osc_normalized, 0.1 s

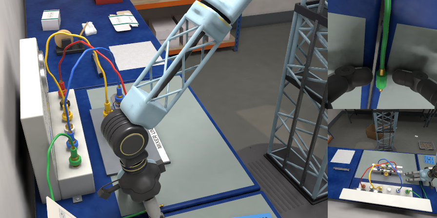R 754 315 784, -20 -2 -98, -1 -100 2, 27, tips 0 -26 157, 30 125 157, 0 24 160, -30 125 157. Base. Camera 998 957 1574, -33 -75 -57, -91 40 0

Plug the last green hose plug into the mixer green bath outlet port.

[0.001, 0.001, 0.003, 0.000, 0.000, 0.000, 0.62, 0.000, -0.009, 0.002, 0.000, 0.000, 0.000, 0.000, 0.000, 0.000, 0.000, 0.000, 0.000, 0.000, 0.000, 0.000]
